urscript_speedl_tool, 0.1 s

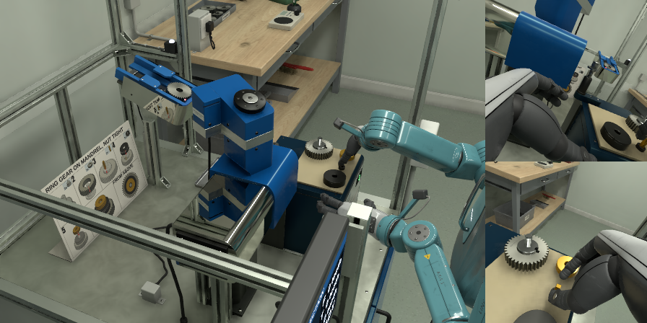R 260 759 1088, -38 91 18, 43 0 90, 11, tips 15 29 124, 15 65 126, 6 44 75. L 233 753 907, -5 37 93, 99 11 1, 87, tips 15 4 125, 21 -98 125, 4 -98 125. Base. Camera 1030, 0 58 82, 100 0 0

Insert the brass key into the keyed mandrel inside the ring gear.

speedl(in_tool([-0.005, 0.003, 0.006, 0.00, 0.00, 0.00]), a=5) # right
rq_move(226) # right
set_thumb([0.000, 0.000, 0.000]) # right
set_index([0.000, 0.000, 0.000]) # right
set_middle([0.000, 0.000, 0.000]) # right
speedl(in_tool([0.000, 0.000, 0.000, 0.00, 0.00, 0.00]), a=5) # left
rq_move(25) # left
set_thumb([0.000, 0.000, 0.000]) # left
set_index([0.000, 0.000, 0.000]) # left
set_middle([0.000, 0.000, 0.000]) # left
set_base([0.000, 0.000, 0.00])
